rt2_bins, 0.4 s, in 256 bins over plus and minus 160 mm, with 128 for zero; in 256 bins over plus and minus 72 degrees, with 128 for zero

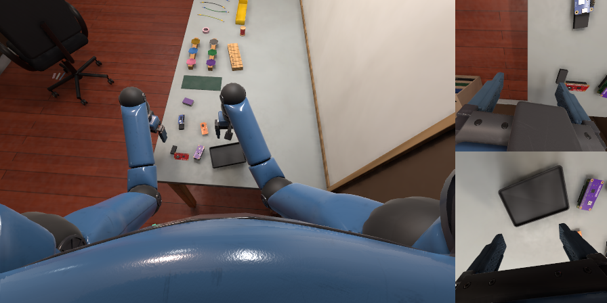R 503 -34 894, 0 0 -100, 0 100 0, 94. L 523 293 868, -1 6 -100, -28 -96 -6, 94. Camera 91 -2 1585, 43 -2 -90, -4 -100 0

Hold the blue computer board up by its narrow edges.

0 128 128 128 128 128 128 0 182 98 130 138 140 65 0
